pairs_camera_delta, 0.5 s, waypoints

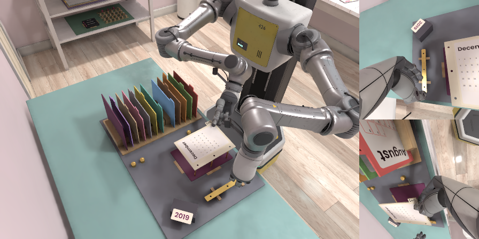R 129 19 1014, -40 75 -53, -3 56 83, 0, tips 18 45 133, 18 57 135, 7 48 68, -11 46 60. L 198 155 881, 24 18 95, 35 -93 9, 32, tips 15 -27 134, 25 -75 135, 7 -75 135, -11 -44 71. Base. Camera 853, 1 -67 -75

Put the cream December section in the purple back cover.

R: position x=+0 y=+5 z=+4 rotation rx=+1.1 ry=+1.2 rz=+1.5 thumb thumb_x=+4 thumb_y=+39 thumb_z=-23 index index_x=+10 index_y=-43 index_z=-31 middle middle_x=+0 middle_y=-1 middle_z=+0 ring ring_x=+0 ring_y=+0 ring_z=+0 | L: position x=-1 y=+0 z=+0 rotation rx=+0.1 ry=-0.1 rz=-0.1 grip=-1 thumb thumb_x=+0 thumb_y=+1 thumb_z=+0 index index_x=+0 index_y=+0 index_z=+0 middle middle_x=+0 middle_y=+0 middle_z=+0 ring ring_x=+0 ring_y=+0 ring_z=+1 | base forward=+0 left=+0 turn_left=+0.0
